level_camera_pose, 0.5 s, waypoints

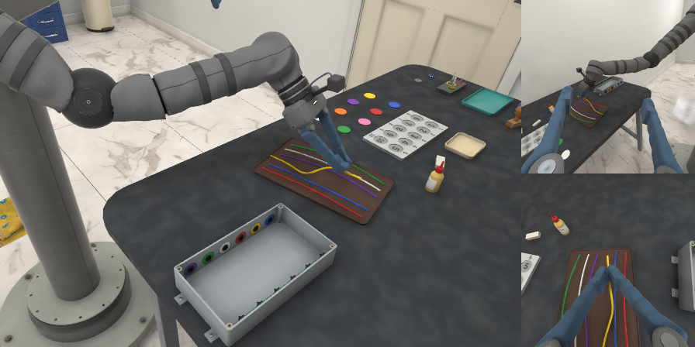R 194 469 631, 61 73 -31, -46 0 -89, 0. L -33 250 1024, 5 14 -99, -94 34 0, 124. Camera 1308, 4 62 78, 100 -6 0
R548617408561573469454500411000 L492562506505514401406534500124

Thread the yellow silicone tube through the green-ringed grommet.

R516608400556574462444500417000
